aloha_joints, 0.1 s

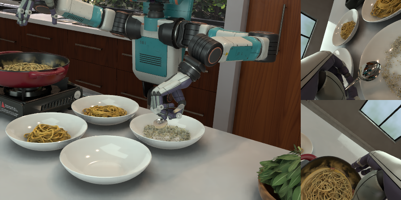R joints 113 37 -72 98 73 -103 65, 559 -131 306, 0 0 -100, 99 -17 0, 93, tips 15 -10 122, 21 103 119, 4 105 123, -13 105 119, -28 101 98. L joints 106 71 -96 85 107 -59 -49, 585 408 103, 18 19 -97, -59 81 4, 0, tips 18 -32 105, 20 -49 107, 6 -31 89, -8 -32 100, -18 -32 71. Torso joints 354. Camera 1413 921 490, -78 -53 -32, -58 81 5
[1.847, 1.238, -1.684, 1.478, 1.869, -1.037, -0.852, 0.00, 0.018, -0.032, 0.105, 0.020, -0.049, 0.107, 0.006, -0.031, 0.089, -0.008, -0.032, 0.100, -0.018, -0.032, 0.071, 1.980, 0.639, -1.257, 1.702, 1.277, -1.804, 1.130, 1.00, 0.015, -0.010, 0.122, 0.021, 0.103, 0.119, 0.004, 0.105, 0.123, -0.013, 0.105, 0.119, -0.028, 0.101, 0.098, 0.354]

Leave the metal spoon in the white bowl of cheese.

[1.798, 1.249, -1.689, 1.496, 1.859, -0.981, -0.862, 0.00, 0.017, -0.033, 0.104, 0.021, -0.046, 0.106, 0.005, -0.034, 0.096, -0.007, -0.028, 0.095, -0.018, -0.032, 0.071, 1.980, 0.639, -1.257, 1.702, 1.278, -1.804, 1.130, 1.00, 0.015, -0.010, 0.122, 0.021, 0.103, 0.119, 0.004, 0.105, 0.123, -0.013, 0.105, 0.119, -0.028, 0.101, 0.098, 0.354]
